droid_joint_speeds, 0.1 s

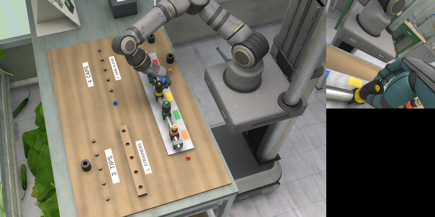R joints 59 63 85 91 -30 104 -118, 394 -10 111, -1 0 -100, -88 48 1, 24, tips 13 21 104, 20 58 105, 6 57 105. Torso joints 510. Base. Camera 626 767 1135, -17 -54 -82, -95 30 0

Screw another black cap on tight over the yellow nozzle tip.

[0.00, 0.00, 0.00, 0.00, 0.00, 0.00, 0.00, 0.89, 0.000, 0.000, 0.000, 0.000, 0.000, 0.000, 0.000, 0.000, 0.000, 0.000, 0.000, 0.000, 0.00]
